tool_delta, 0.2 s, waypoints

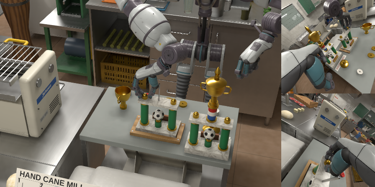R 26 1077 1490, 0 100 0, -93 0 36, 20, tips 18 39 152, 34 79 154, 8 79 154. L 462 990 1509, 0 100 1, 72 -1 69, 29, tips 24 -24 133, 24 -92 135, 9 -54 93. Base. Camera 1273, 0 58 81, 100 0 0

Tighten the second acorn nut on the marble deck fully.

R499501499500500442501t500500500i500499500m500499500 L501500499500500500501t500501500i500500500m500500500 B500500500
